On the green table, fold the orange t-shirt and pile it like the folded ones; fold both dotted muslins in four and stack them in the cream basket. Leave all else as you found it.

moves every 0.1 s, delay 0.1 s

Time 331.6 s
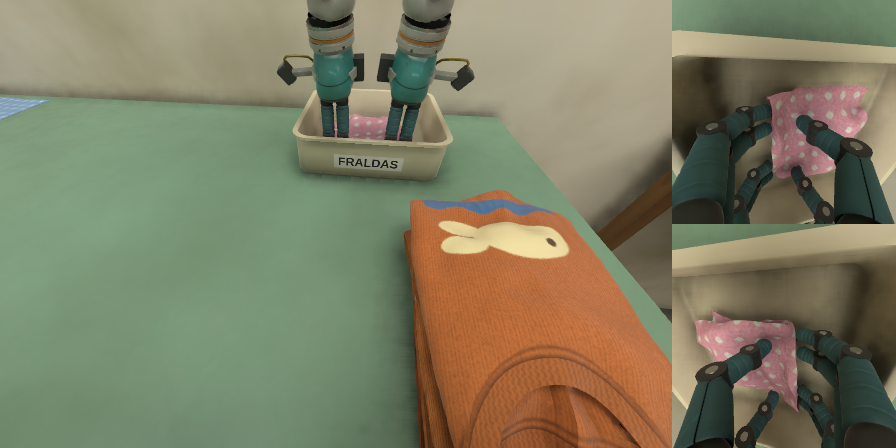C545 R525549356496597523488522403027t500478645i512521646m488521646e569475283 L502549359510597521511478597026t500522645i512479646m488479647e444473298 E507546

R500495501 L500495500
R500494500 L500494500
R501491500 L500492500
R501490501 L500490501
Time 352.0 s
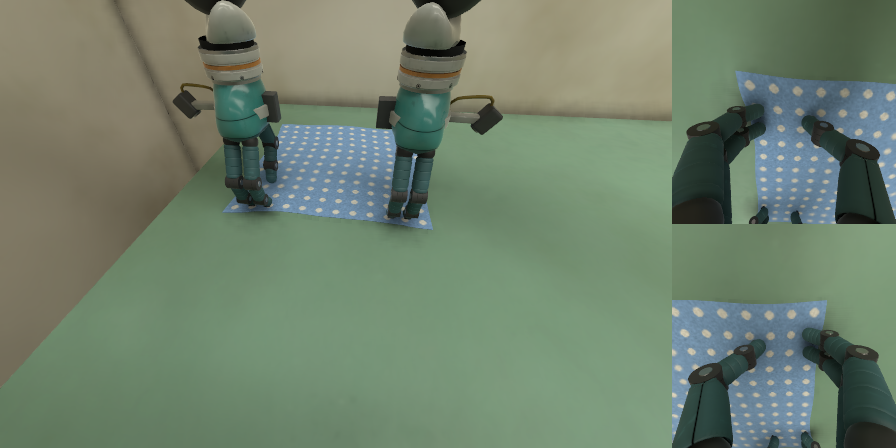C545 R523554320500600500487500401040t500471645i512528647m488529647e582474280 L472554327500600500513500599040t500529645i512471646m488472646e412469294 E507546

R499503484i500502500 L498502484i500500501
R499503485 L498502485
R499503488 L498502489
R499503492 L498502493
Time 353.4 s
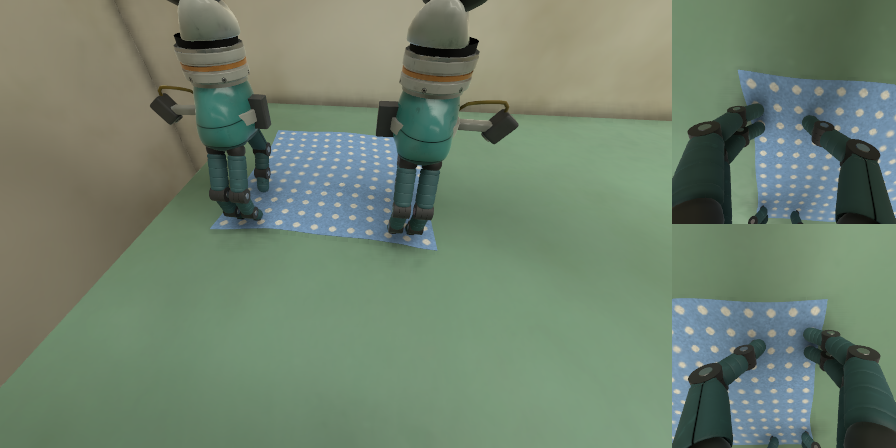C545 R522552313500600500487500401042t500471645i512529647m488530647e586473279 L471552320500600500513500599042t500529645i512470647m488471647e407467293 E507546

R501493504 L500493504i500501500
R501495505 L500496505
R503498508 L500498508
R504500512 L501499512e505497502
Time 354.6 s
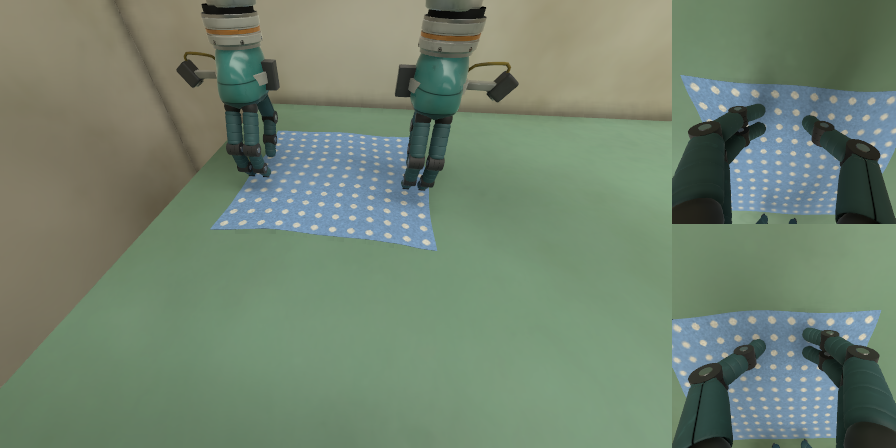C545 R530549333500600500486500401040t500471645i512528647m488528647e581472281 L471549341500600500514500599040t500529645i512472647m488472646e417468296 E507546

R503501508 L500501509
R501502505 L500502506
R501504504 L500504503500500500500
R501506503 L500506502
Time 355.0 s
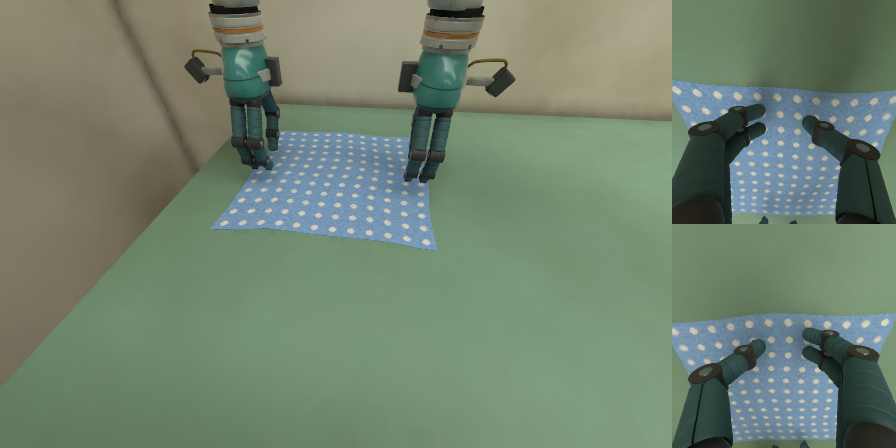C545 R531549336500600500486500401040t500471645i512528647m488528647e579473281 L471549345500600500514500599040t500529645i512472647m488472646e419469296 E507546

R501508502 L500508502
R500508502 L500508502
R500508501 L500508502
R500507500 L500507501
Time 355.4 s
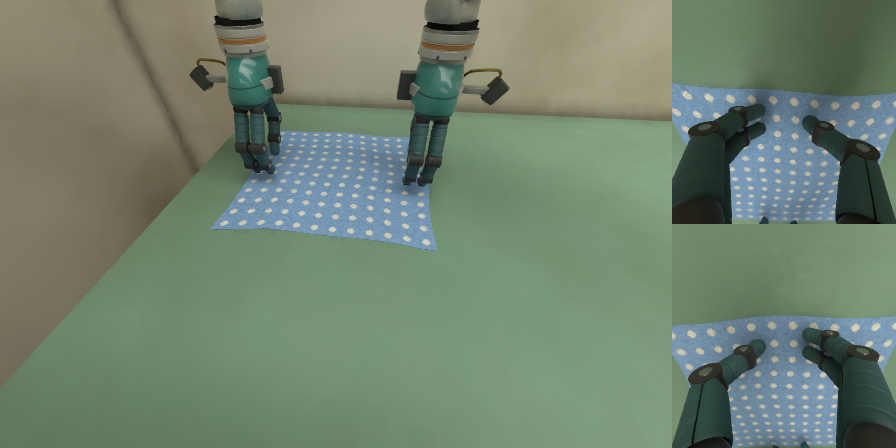C545 R531552337500600500486500401040t500471645i512528647m488528647e578475281 L471552346500600500514500599040t500529645i512472647m488472646e421471296 E507546

R500505500 L500506500
R500503500 L500504500
R500502500
hold
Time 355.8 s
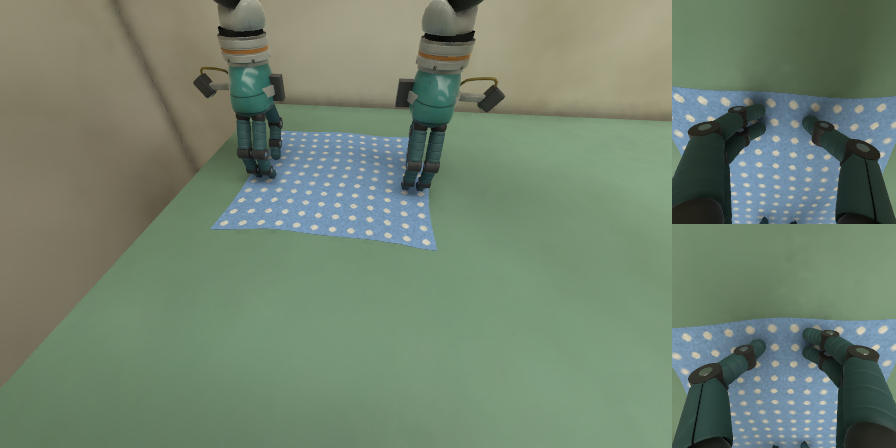C545 R531554337500600500486500401040t500471645i512528647m488528647e577476281 L471554346500600500514500599040t500529645i512472646m488472646e421472296 E507546

hold
Rt500505500i500495500m500495500 Lt500496500i500504500m500504500
hold
Rt500505500m500495500 Lt500496500i500504500m500504500
Rt500505500i500495500m500495500 Lt500496500i500504500m500504500
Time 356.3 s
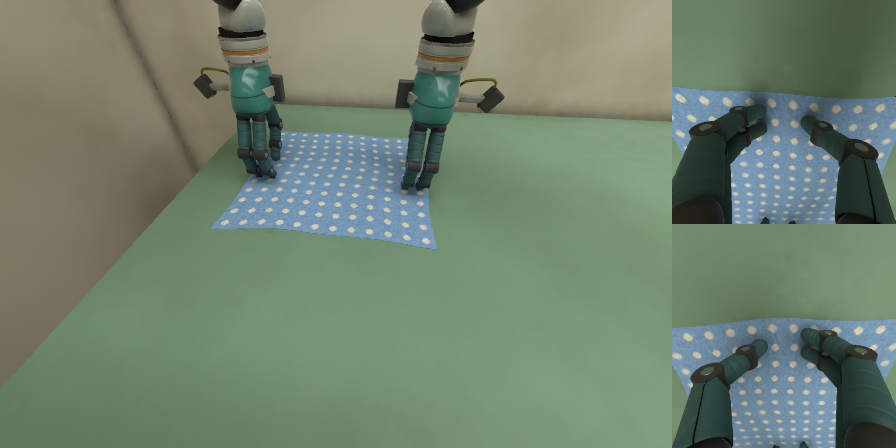C545 R531554337500600500486500401034t500474645i512525646m488525646e577476281 L471554346500600500514500599036t500527645i512474646m488474646e421472297 E507546

Rt500505500m500495500 Lt500496500i500504500m500504500
Rt500505500i500496500m500495500 Lt500496500i500504500m500504500
Rt500505500i500496500m500495500 Lt500496500i500504500m500504500
Rt500505500i500496500m500495500 Lt500496500m500504500
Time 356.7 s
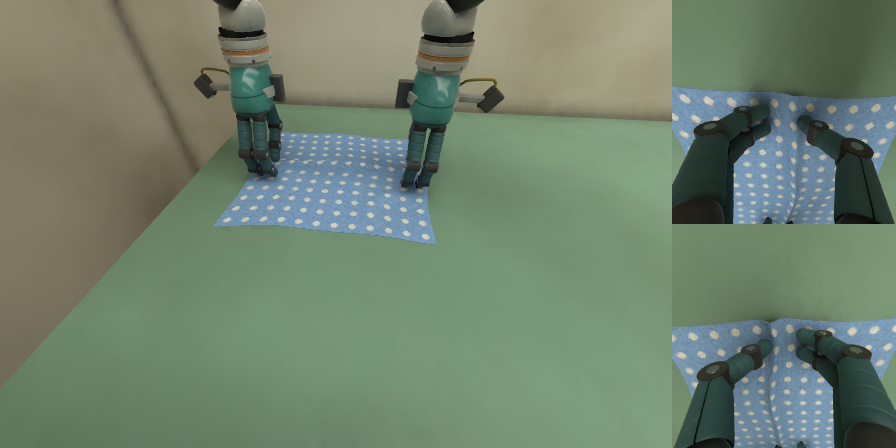C545 R531554337500600500486500401024t500479645i512521646m488520647e577476281 L471554346500600500514500599027t500522645i512477646m488478646e421472297 E507546

Rt500505500i500496500m500495500 Lt500496500i500504500m500504500
Rt500505500i500495500m500495500 Lt500496500m500504500
Rt500505500i500495500m500495500 Lt500496500i500504500m500504500
Rt500505500i500495500m500494500 Lt500495500i500504500m500505500
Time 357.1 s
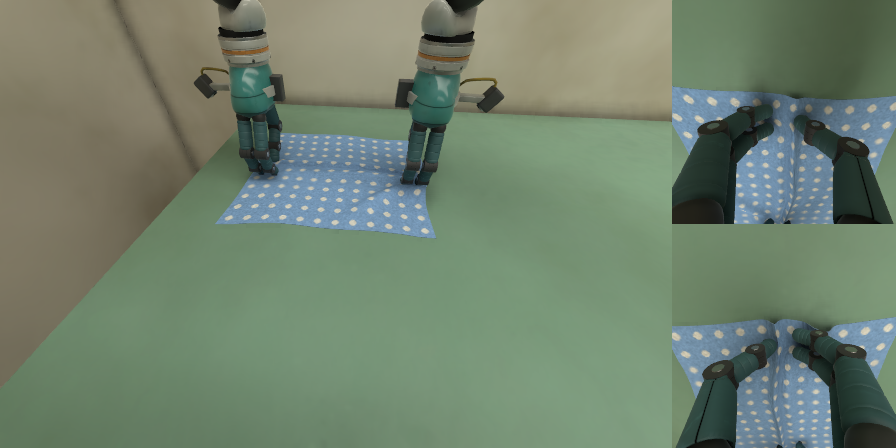C545 R531554337499600500486500401014t500484646i512516646m488516647e577476281 L471554346500600500514500599020t500519645i512481646m488482646e421472297 E507546

Rt500505500i500495500m500494500 Lt500495500i500504500m500505500
Rt500505500i500495500m500494499 Lt500495500i500504500m500505500
Rt500505500i500495500m500494500 Lt500495500i500504500m500505500
Rt500505500i500495500m500495500 Lt500495500i500504500m500505500
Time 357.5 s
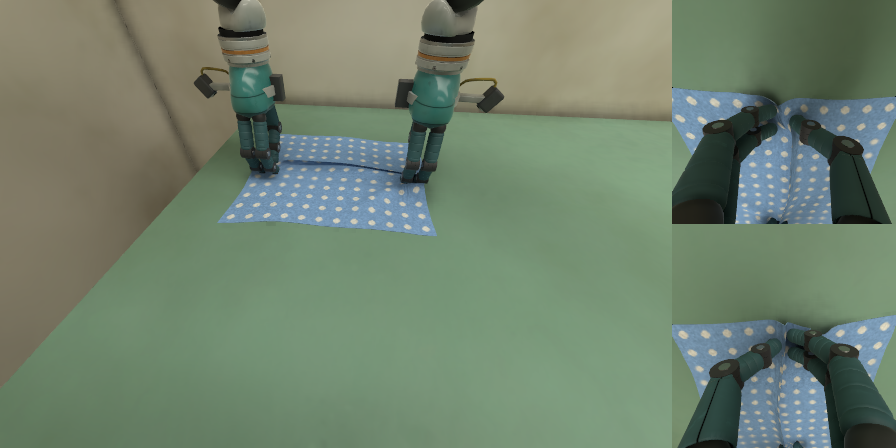C545 R531554337499600500486500401003t500490646i512510647m488510647e577476281 L471554346500600500514500599011t500514645i512485646m488486647e421472297 E507546

Rt500505500i500495500m500495500 Lt500495500i500504500m500505500
Rt500502500i500494500m500494500 Lt500495500i500504500m500505500
Rt500501499i500493499m500493499 Lt500496500i500505500m500505500
Ri500493499m500492499 Lt500495500i500505500m500506500
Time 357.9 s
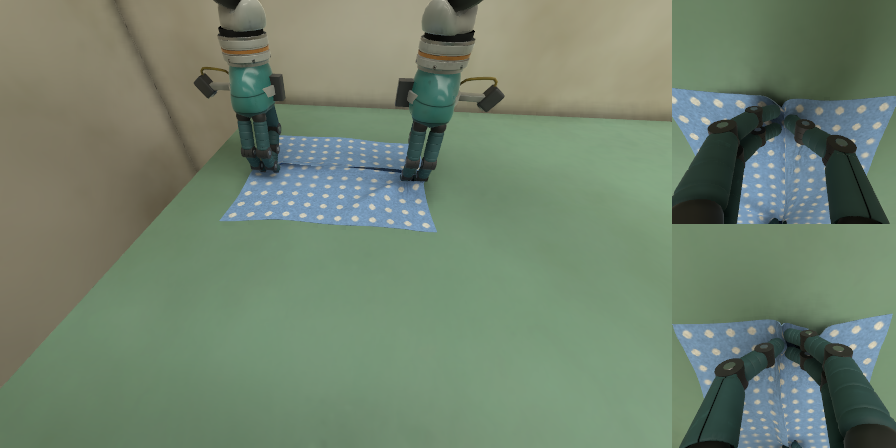C545 R531554337499600500486500401000t500492647i512508648m488508648e577476281 L471554346500600500514500599002t500508645i512488646m488491647e421472297 E507546

Rt500507498i500496498m500495498 Lt500495500i500505500m500506500
Rt500511496i500495497m500494497 Lt500494500i500505500m500507499
Rt500513495i500494496m500493496 Lt500499499i500507499m500504499
Li500508499m500503499
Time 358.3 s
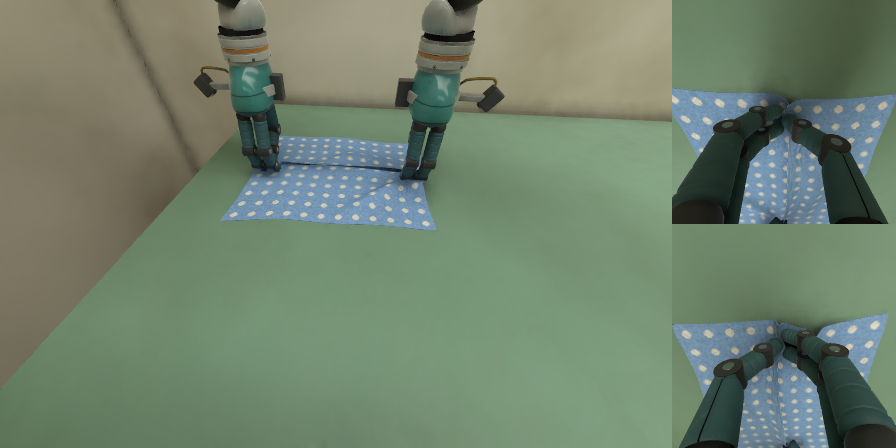C545 R531554337499600500486500401000t500491647i512505647m488505648e577476281 L471554346500600500514500599000t500506647i512491648m488493648e421472297 E507546

Ri500493497 Lt500493497i500505497m500506497
Lt500489496i500506497m500508497
Lt500488495i500506496m500509496
Li500507497
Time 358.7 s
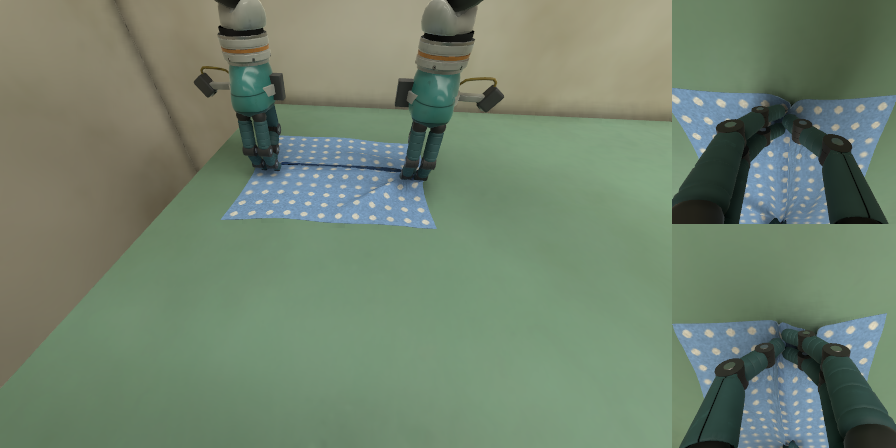C545 R531554337499600500486500401000t500492646i512505647m488505647e577476281 L471554346500600501514499599000t500506646i512493647m488495648e421472297 E507546

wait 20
Rt500515493i500489495m500489495 Lt500485493i500510495m500512494
R501501500t500521488i500485492m500484492 L499502499t500479489i500515493m500517492
Ri500484492 Li500515493m500517492
hold
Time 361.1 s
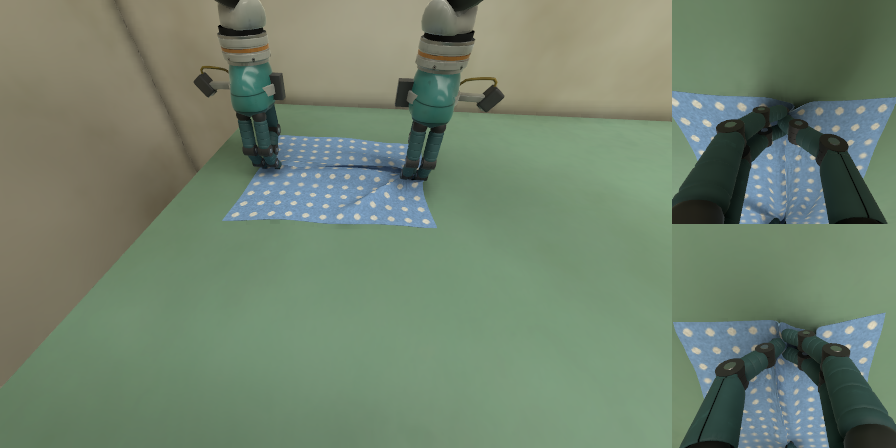C545 R531554337499600500486500401000t500493646i512505647m488505647e577476281 L471554346500600500514500599000t500498643i512496645m488501645e421472297 E507546

Rt500521489 Lt500487492
hold
hold
hold
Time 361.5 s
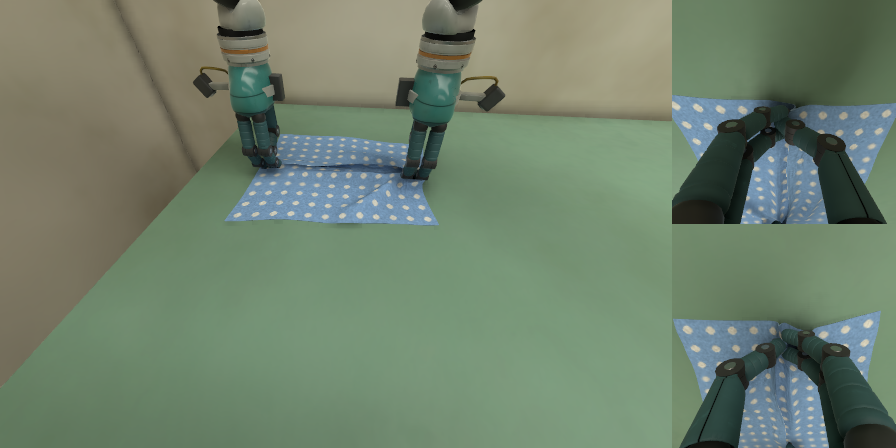C545 R531554337500600500486500401000t500493646i512505647m488505647e577476281 L471554346500600500514500599000t500498643i512496645m488502645e421472296 E507546

hold
R500502499
R500503499 L500502500
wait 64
L500500500
R500500499 L500498500
R500498499 L500496500
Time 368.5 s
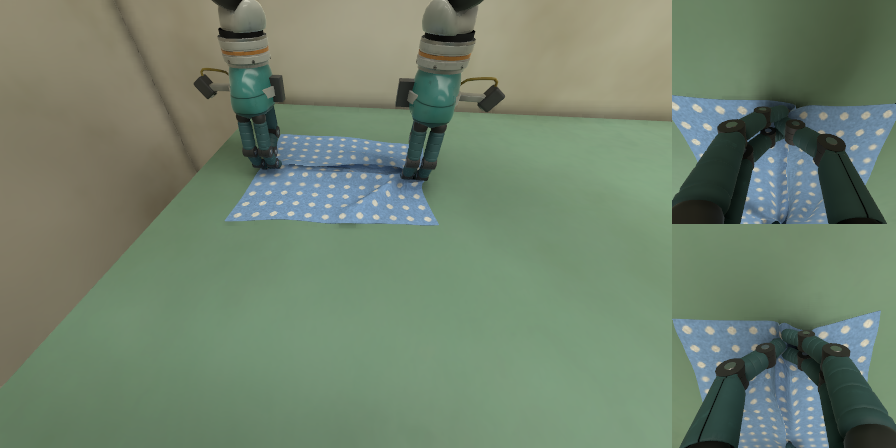C545 R531554337499600500486500401000t500493646i512505647m488505647e577476281 L471554346500600500514500599000t500498643i512496645m488502645e421472296 E507546

R500495500 L500493500
R500492500 L500492500
R500491500 L500492500
R500491500 L501492499
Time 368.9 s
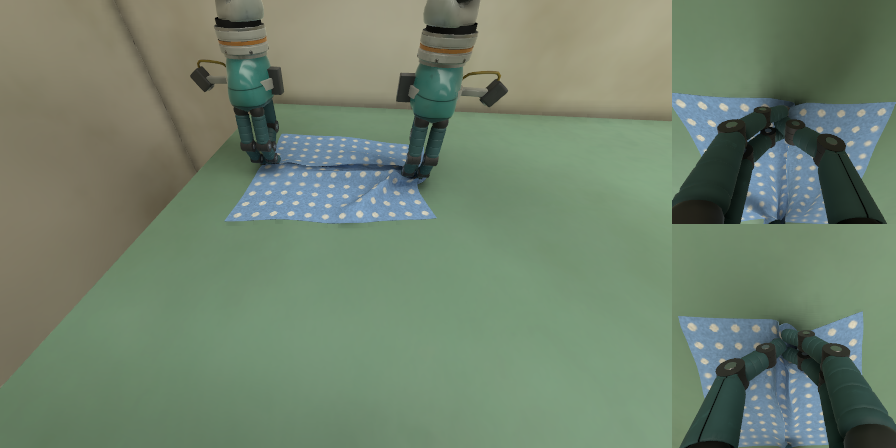C545 R531552337500600500486500401000t500494646i512505647m488505647e578474281 L471551346500600500514500599000t500498643i512496645m488502645e420470296 E507546

R500491500 L501491500
R500491500 L500491500t500507502i500497501m500494502
R499492500 L500492500t500508502
R499492500 L500492500i500497501m500494502
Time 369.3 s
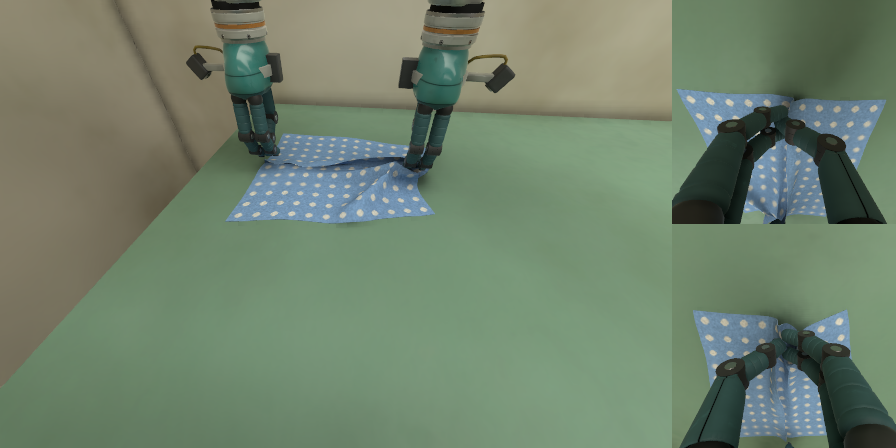C545 R531547337500600500486500401000t500494646i512505647m488505647e579472281 L471547346500600500514500599000t500500644i512495646m488501645e419468297 E507546

R500493500 L500493500t500504501i500500501
R500495500 L500495500i500501500m500496501
R500498500 Lt500503501i500501500m500495502
Lt500504501i500499500
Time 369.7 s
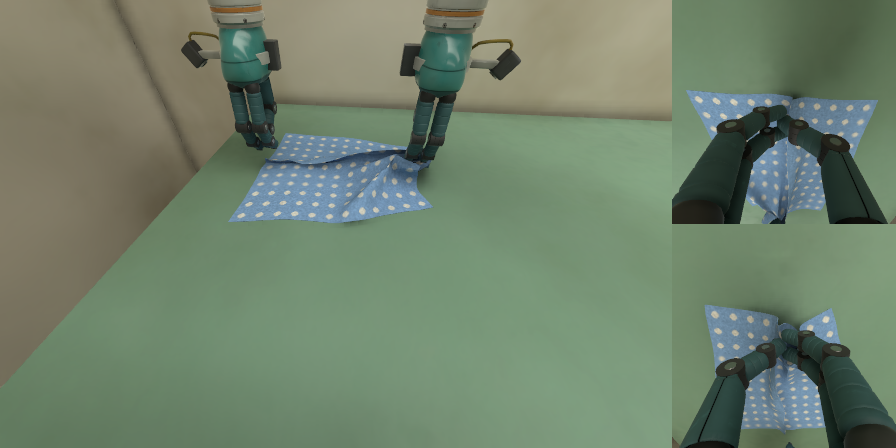C545 R531545337500600500486500401000t500494646i512505647m488505647e579470281 L471544346500600500514500599000t500501643i512495646m488501645e419466297 E507546

Li500499500
Lt500504501m500494502
Lt500504501
Lt500505500
Lt500507501i500497501m500491503
L502501500t500515502i500490501m500483503
L503502500t500523503i500483501m500474504
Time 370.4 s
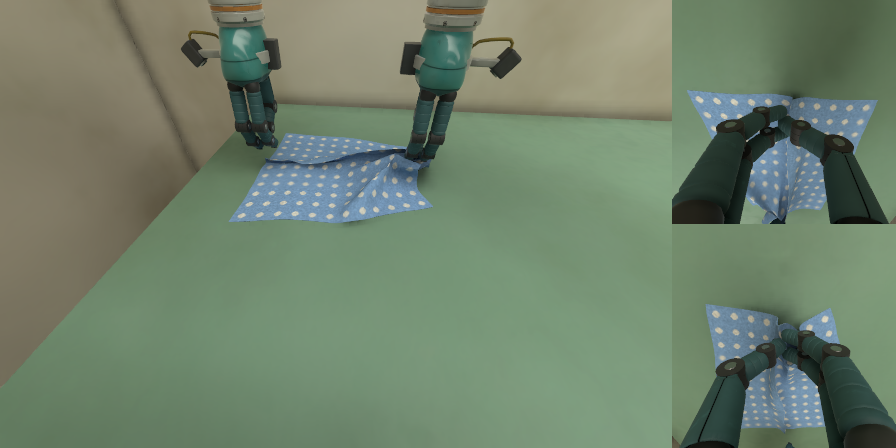C545 R531544337500600500486500401000t500494646i512505647m488505647e579470281 L471544346500600500514500599000t500503641i512494646m488501644e419467297 E507546

L503502500t500525503i500484501m500474504
L502502500t500514501m500485501
L502503501t500505500i500495500m500494500
L502504501t500500501m500499499
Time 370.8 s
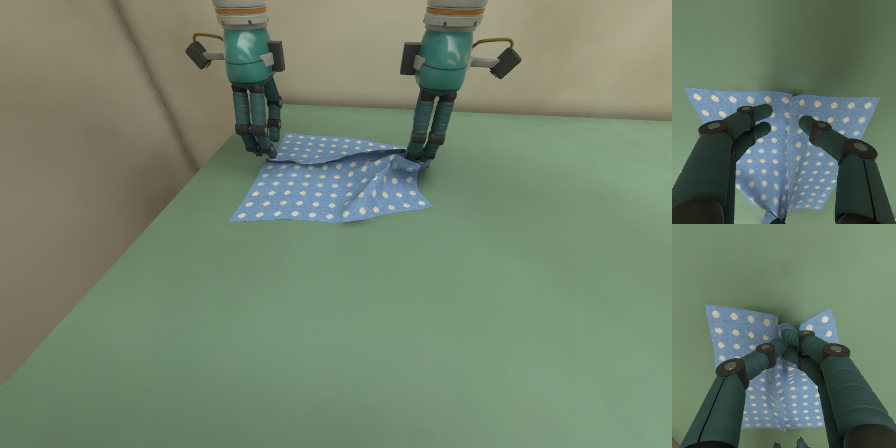C545 R531544337500600500486500401000t500494646i512505647m488505647e579470281 L473545346500600500514500599033t500527644i512478647m488476648e420467297 E507546

L502504500t500498500
L502504500
L502504500t500498500m500501500
L502504500i500501500
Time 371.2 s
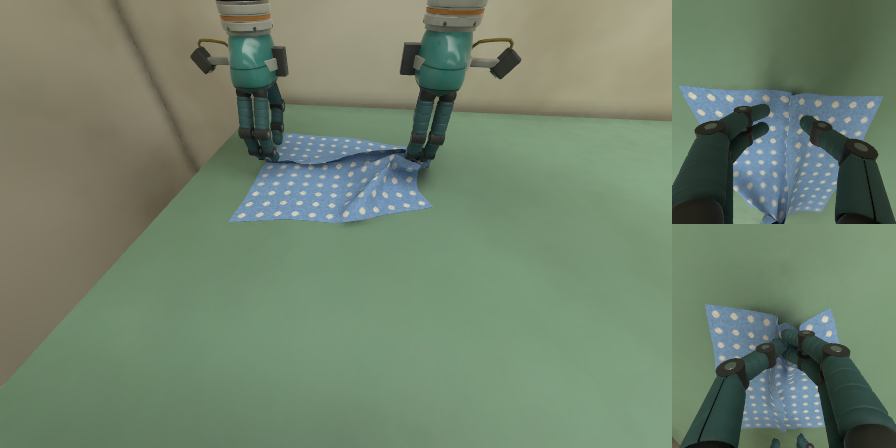C545 R531544337500600500486500401000t500494646i512505647m488505647e579470281 L473547346500600500514500599033t500526645i512476647m488475647e421468297 E507546

L502505501m500501500
L502506501m500501500
L502507501
L501507500t500499501m500502500
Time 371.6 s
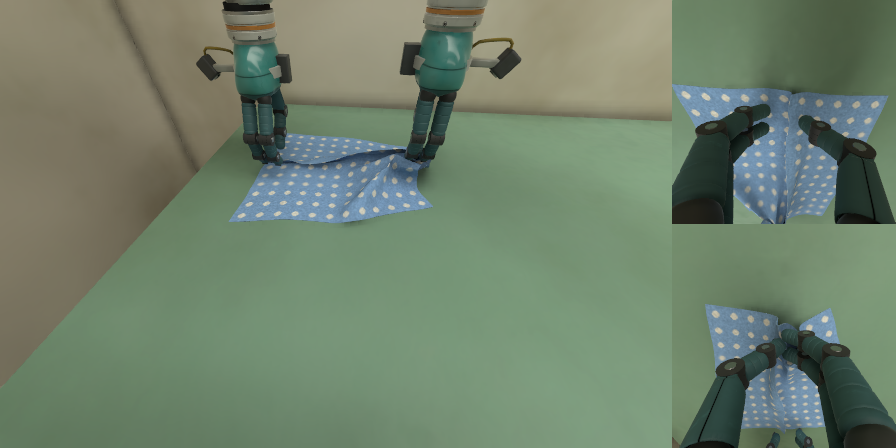C545 R531544337500600500486500401000t500494646i512505647m488505647e579470281 L474549346500600500514500599031t500525645i512477647m488476647e423469297 E507546

L501507500
L501506500
L500506500
L499507500
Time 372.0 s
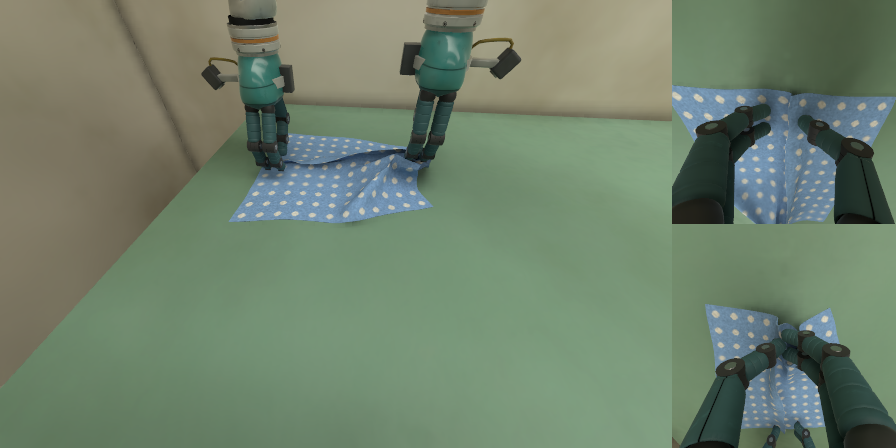C545 R531544337500600500486500401000t500494646i512505647m488505647e579470281 L475552346500600500514500599029t500524646i512477647m488478647e424471297 E507546

L500507500
L500506500
hold
Lm500499500
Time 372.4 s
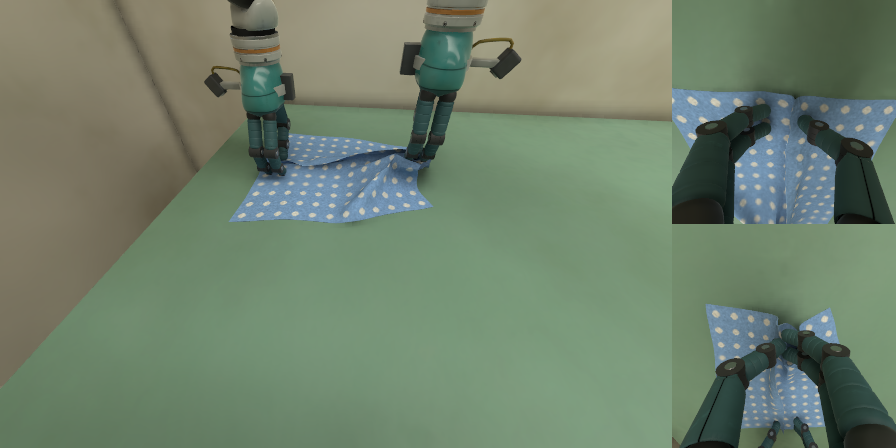C545 R531544337500600500486500401000t500494646i512505647m488505647e579470281 L475554347500600500514500599029t500524646i512477647m488478647e424472297 E507546

hold
hold
Lt500495500i500505500m500505500
hold
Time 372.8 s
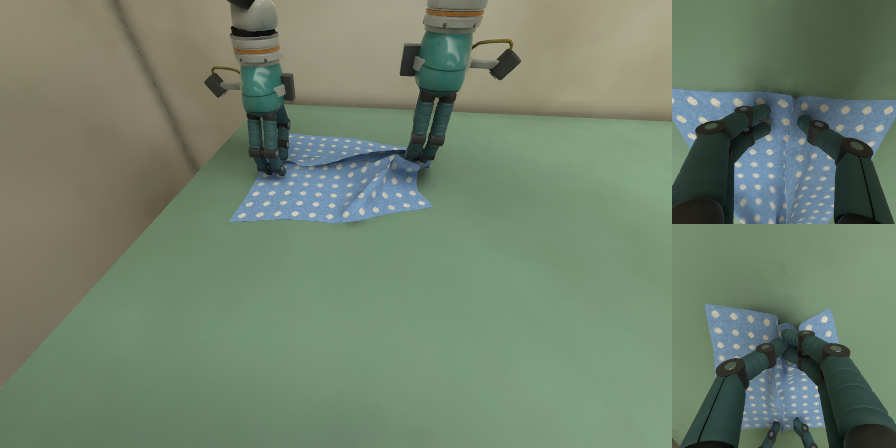C545 R531545337500600500486500401000t500494646i512505647m488505647e579471281 L475554347500600500514500599028t500523646i512478647m488478647e424472297 E507546

Lt500495500i500505500m500505500
Lt500495500i500505500m500505500
Lt500495500i500505500m500505500
Lt500495500i500505500m500505500
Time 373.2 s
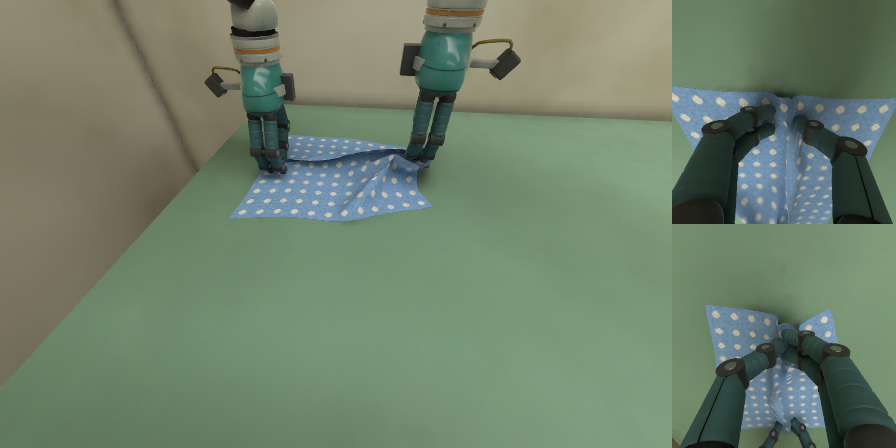C545 R531545337500600500486500401000t500494646i512505647m488505647e579471281 L475554347500600500514500599017t500517646i512484646m488484647e424472297 E507546

Lt500495500i500505500m500505500
Lt500495500i500505500m500505500
Lt500495500i500505500m500505500
Lt500495500i500505500m500506500
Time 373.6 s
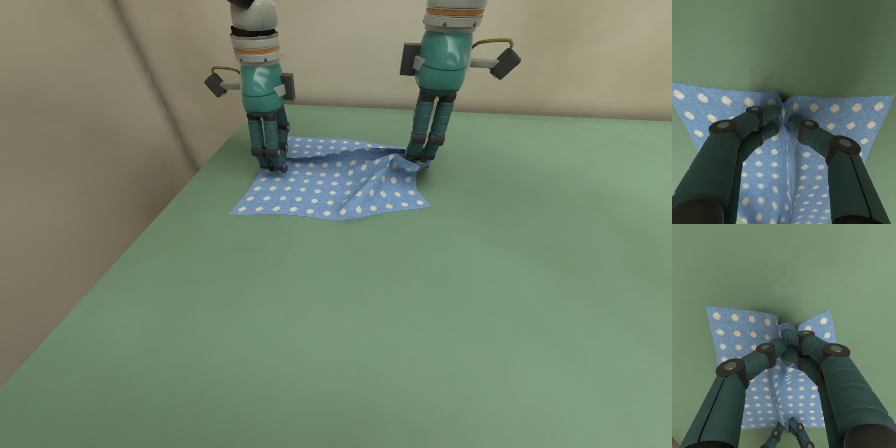C545 R531544337500600500486500401000t500494646i512505647m488505647e579470281 L475554347500600500514500599005t500512646i512490647m488488647e424472297 E507546

Lt500495500i500505500m500506500
Lt500494500i500505500m500506500
Lt500499499i500506499m500507499
Li500504499m500507499
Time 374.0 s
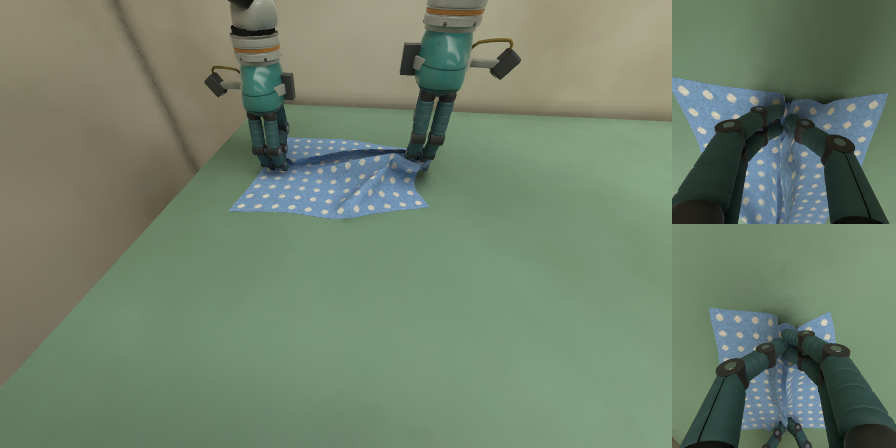C545 R531544337500600500486500401000t500494646i512505647m488505647e579470281 L475554347500600501514499599000t500509646i512493647m488494647e424472297 E507546

Lt500496499i500502499m500502499
Lt500492497i500504498m500503498
Lt500489496i500506497m500505497
Li500507497m500506497
Lt500490496
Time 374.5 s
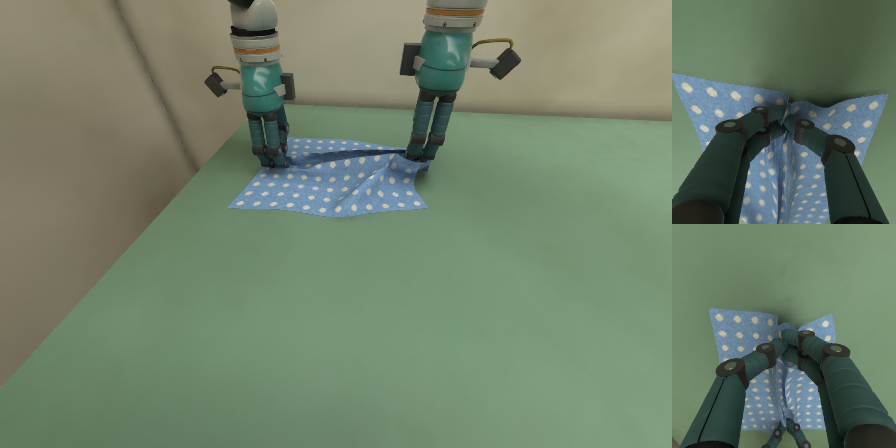C545 R531545337500600500486500401000t500494646i512505647m488505647e579470281 L475554347500600501514499599000t500508646i512494646m488495647e424472297 E507546

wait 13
L500502499t500487494i500509496m500509496
Lt500486494i500510496m500510496
Lt500485493m500510495
hold
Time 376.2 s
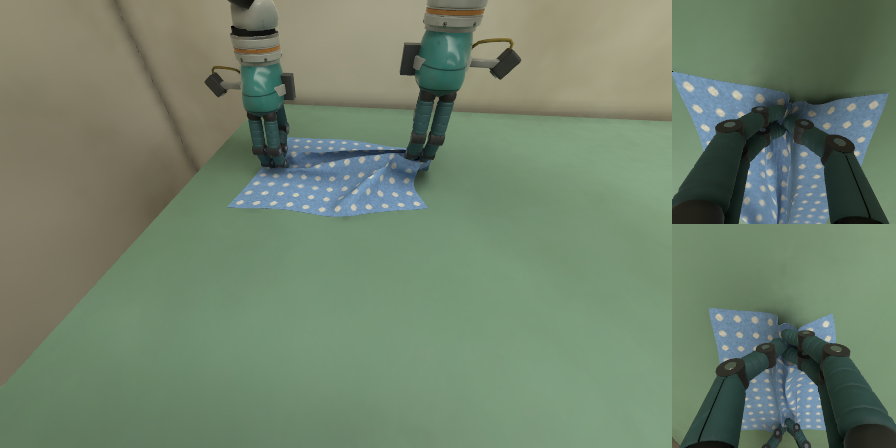C545 R531544337500600500486500401000t500494646i512505647m488505647e579470281 L475554347500600501514499599000t500508646i512494646m488495647e424472297 E507546

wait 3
L499500499
L499497499
R500500500 L499493499
R500499500 L499490500
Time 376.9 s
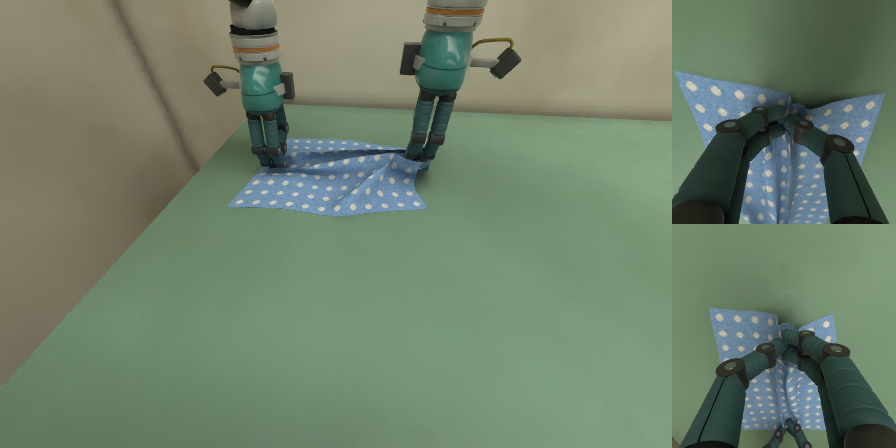C545 R531544337500600500486500401000t500494646i512505647m488505647e579470281 L475553346500600500514500599000t500508646i512494647m488495647e424471297 E507546

R500498500 L499489500
L499489500
R500498500 L499489500i500510495
R500498500 L498489500
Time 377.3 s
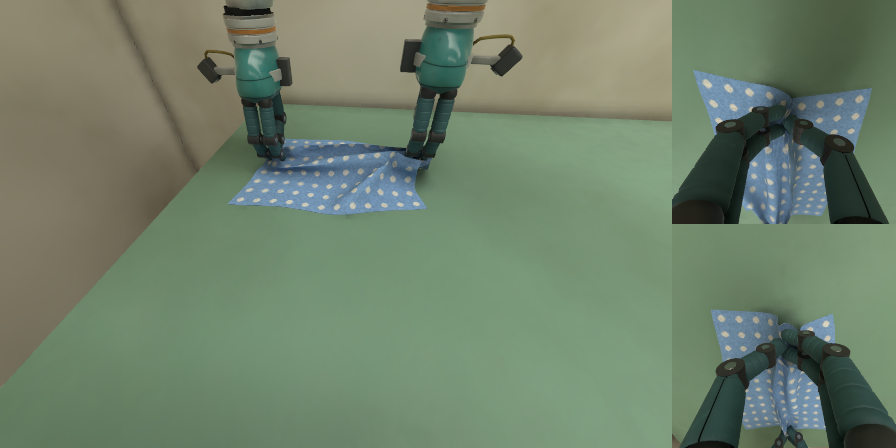C545 R531544337500600500486500401000t500494646i512505647m488505647e579470281 L474548346500600500514500599000t500507646i512494647m488495647e422469297 E507546

R500497500 L498490500
R500497500 L498490499
R500495500 L499490499
R500494500 L498489500
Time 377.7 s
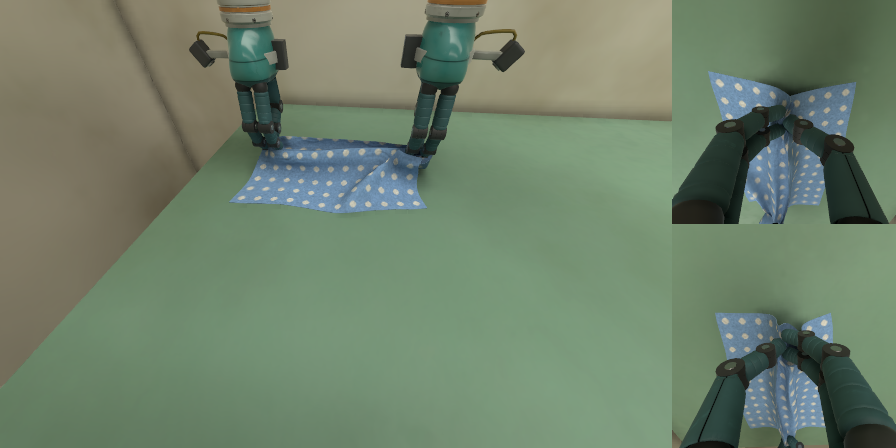C545 R531542337500600500486500401000t500494646i512505647m488505647e579469281 L474544346500600500514500599000t500507646i512494646m488495647e421467297 E507546

R500493500 L498489500
R501492500 L498490500
R501493500 L498492499
R500495500 L498495500
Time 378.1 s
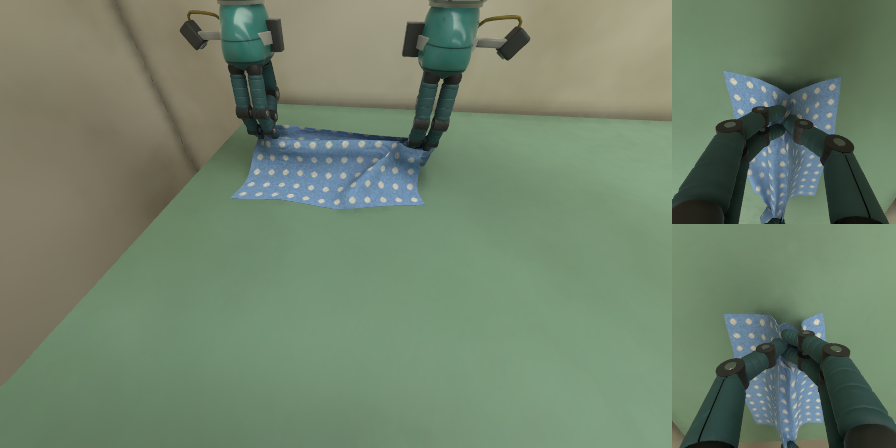C545 R531539337500600500486500401000t500494646i512505647m488505647e580467281 L473539346500600500514500599000t500507646i512494646m488495647e419463297 E507546

hold
L499499501
R501500500
hold
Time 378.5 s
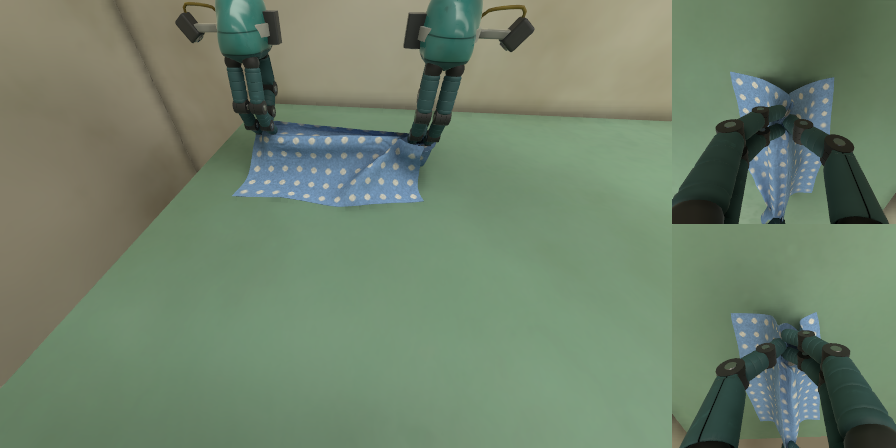C545 R531538337500600500486500401000t500494646i512505647m488505647e580467281 L473538346500600500514500599000t500507646i512494646m488495647e419463297 E507546

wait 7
R500499500 L500499500
R500497500500501499500 L500497500
R500495500 L500494500
R500493500 L499493500
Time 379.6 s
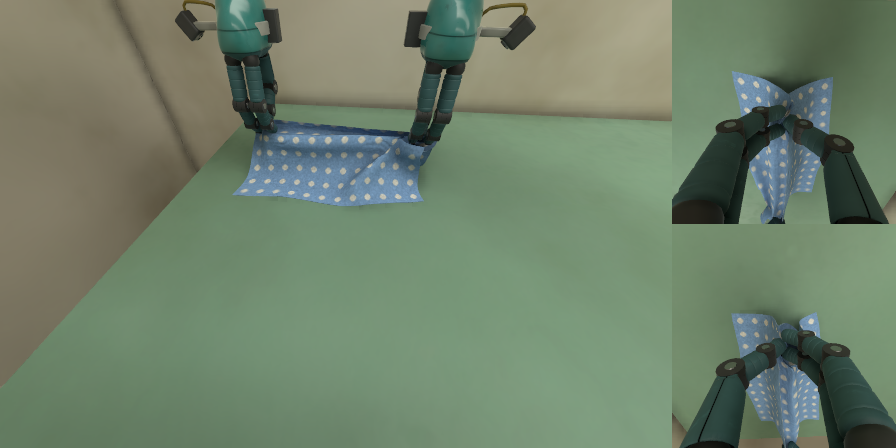C545 R531537337500600500486500401000t500494646i512505647m488505647e580466282 L473537346500600500514500599000t500507646i512494646m488495647e419463297 E507546

R500491500 L499492499
R500490500 L500490499
R500489500 L500488500
R501487500 L500488500
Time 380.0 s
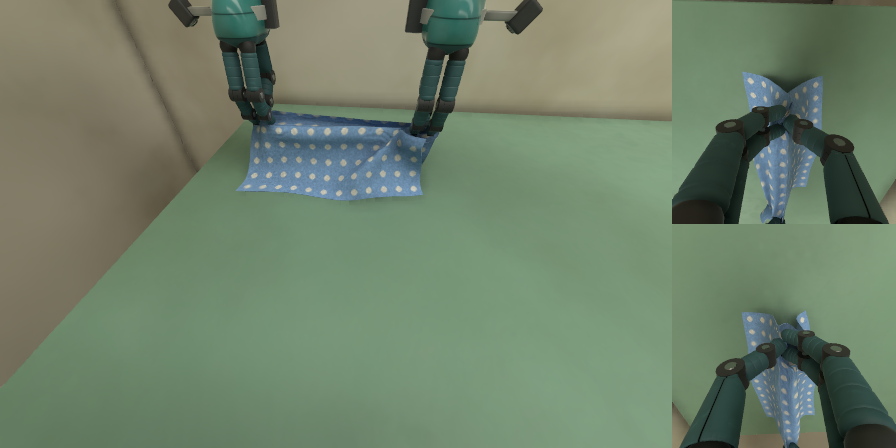C545 R531533337500600500485500401000t500494646i512505647m488505647e580464282 L472533346500600500514500599000t500507646i512494646m488495647e418461297 E507546

R501487500 L500487499
R500487501500499500500 L500486499
R500487501501499500500 L500487500501499500500
R500487501 L500488500
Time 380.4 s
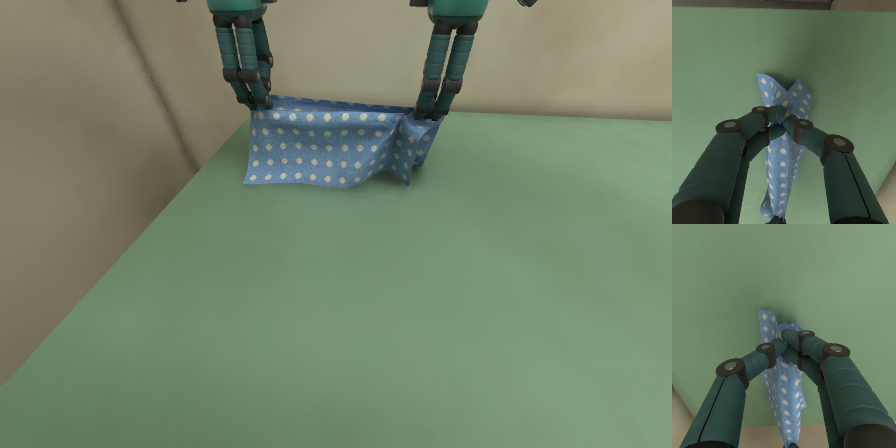C545 R531527338500600501486501401000t500494646i512505647m488505647e581461282 L473527346500600500514500599000t500507646i512494646m488495647e418457296 E507546

R500489500 L500489499
R500490500500499500500 L500490499501500500500
R500491501501499500500 L500491499501499500500
R500492501501499500500 L500492499
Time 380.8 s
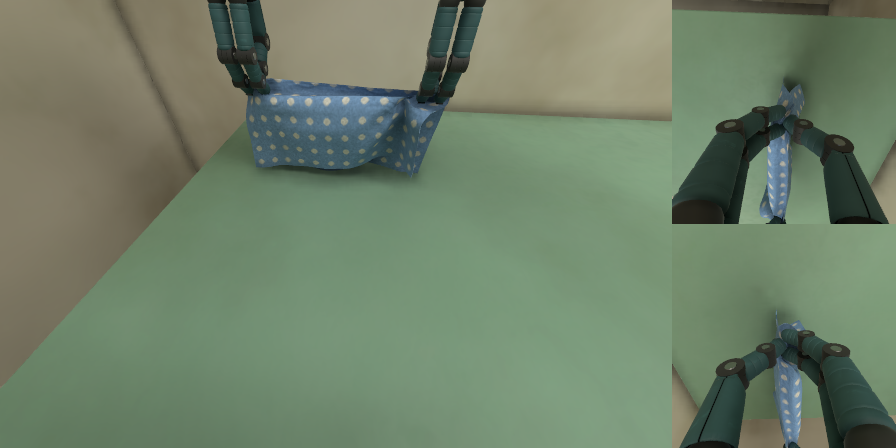C545 R531522338500600501487501401000t500494646i512505647m488505647e581458281 L473522346500600502513498599000t500507646i512494646m488495647e417455296 E507546

R500494501501499500500 L500494499501499500500
R500495501 L500495499
R500496502501499500500 L499496499501499500500
R500497502501498500500 L499497499501498500500
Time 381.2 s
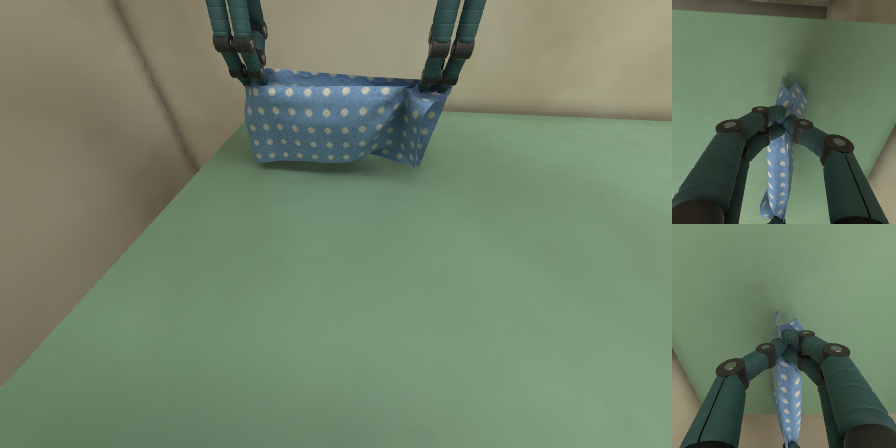C545 R531520338500600503488503401000t500494646i512505647m488505647e582457281 L473520345500600503512497599000t500507645i512494646m488495647e416453296 E507546

R500498503502497499500 L499497498501497500500e496494499
R500497504502497499500 L499497497502497500500e495493498
R500497505502496500500 L499498497502496499500
R499496506503496500500 L499496497502495499500
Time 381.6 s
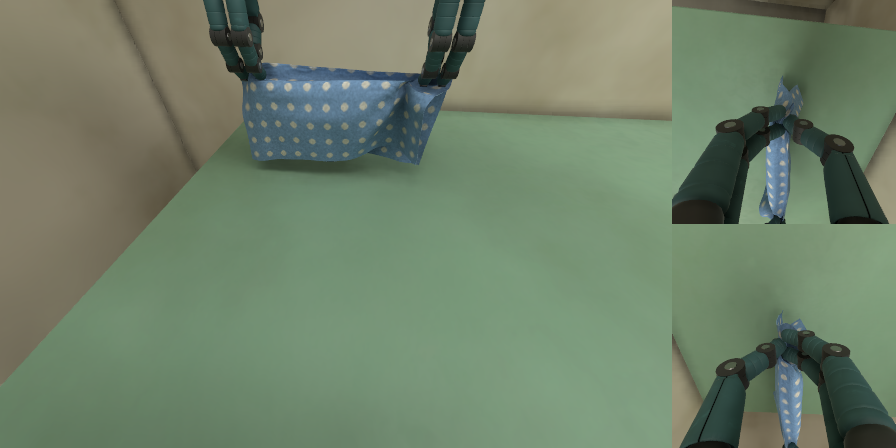C545 R531519339501600505492505400000t500494646i512505647m488505647e582456282 L472518344500600505508495600000t500507646i512494646m488495647e414451295 E507546

R499499506503495500500 L498498496503495500500
R499499507503494500500 L498498496503495500500
R498497509503494500500 L498498495503494500500
R498498510503493500500 L498498494503493500500
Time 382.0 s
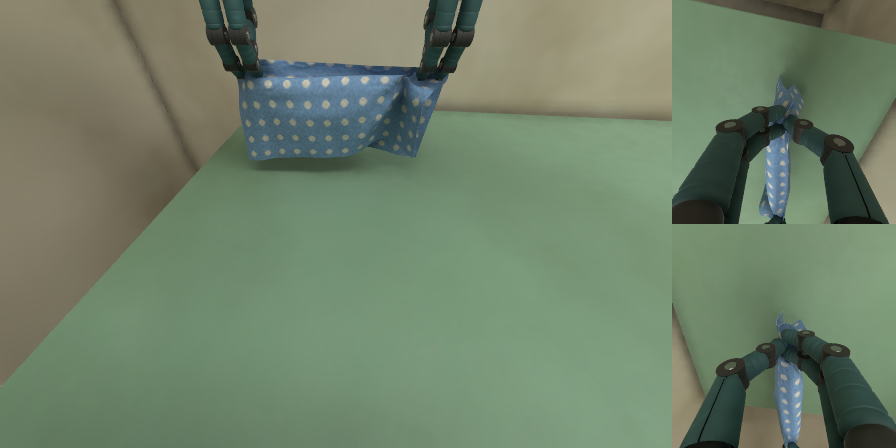C545 R530517343500599510501510401000t500494646i512505647m488505647e581456282 L472517343500600510499490600000t500507645i512494646m488495647e411450294 E507546

R498498510504492500500 L498498495504492500500
R497498510504492500500 L498498495504492501500
R496498511504491500500 L498499494504492501500i500510496
R496499512505491501500 L499499493504491501500
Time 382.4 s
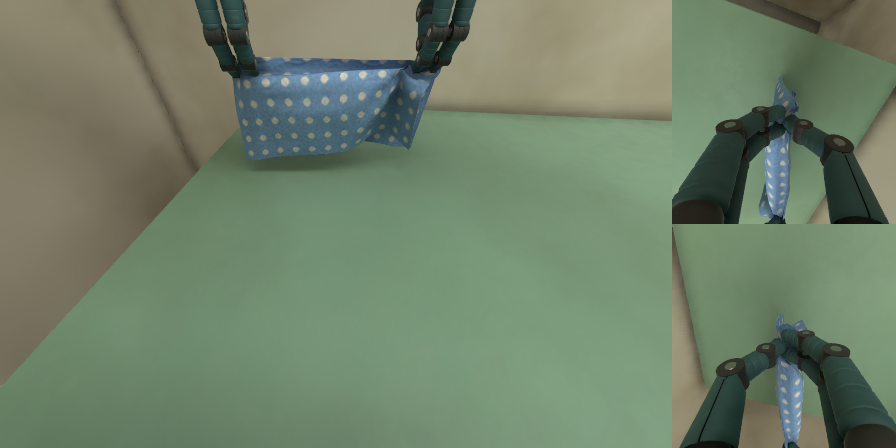C545 R529516347498599515512515402000t500494646i512505647m488505647e579456282 L471516340498599516488484598000t500507645i512494646m488495647e409448293 E507546

R496499513505491501500 L499499493504490501500
R496499513505490501500 L499498493505490501500
R494499513505489501500 L500499493505490501500
R494499514505490502500 L500499493505489502500
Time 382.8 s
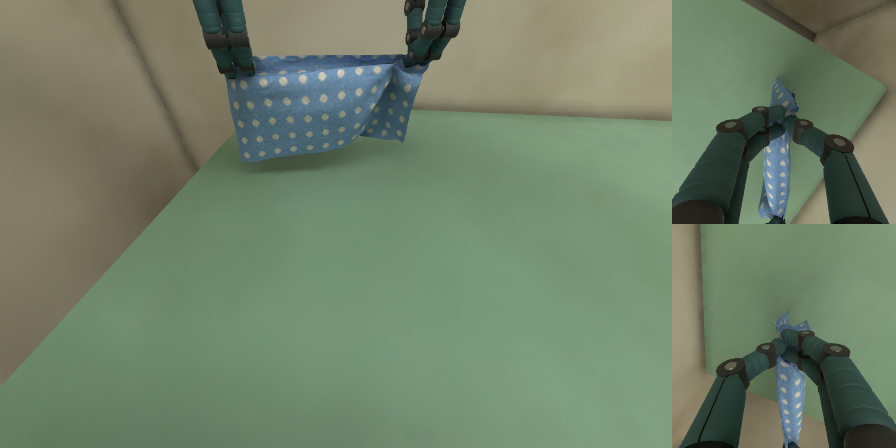C545 R527516352495598521525522406000t500494646i512505647m488505647e578456282 L470516338494598522475478594000t500507646i512494647m488495647e408447292 E507546

R494499515505489502500 L501499493505489502500
R494499514505489502500 L502499493505489502500
R493500514505489502500 L502500493504489502500
R492500514505489503500 L502500493504489503500
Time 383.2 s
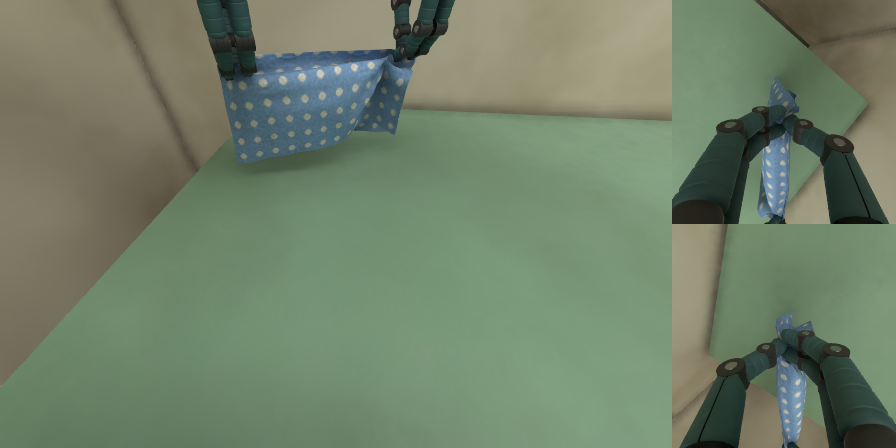C545 R524515359487595527541530414000t500494646i512505647m488505647e575459283 L471515335487595528459469586000t500507646i512494647m488495647e410446293 E507546

R492500513505490503500 L502500494504490503500
R493500511504491502500 L502500495504491502500
R495500509504492502500 L502500496503492502500
R495500507503494502500 L502500496502494502500
